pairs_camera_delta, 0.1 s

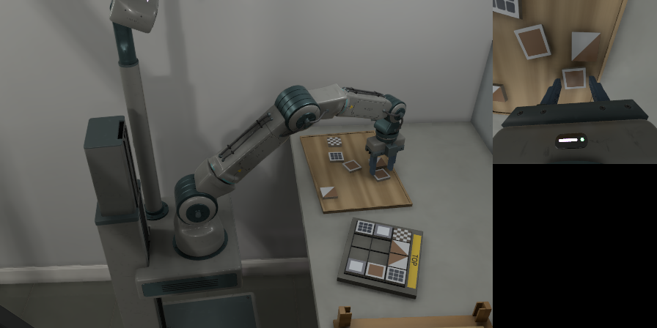R 434 15 1704, 3 80 60, 94 -22 25, 54. Base. Camera 1096, -3 -79 -61

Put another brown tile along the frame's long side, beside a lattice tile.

position x=+1 y=+8 z=+5 | base forward=+0 left=+0 turn_left=+0.0
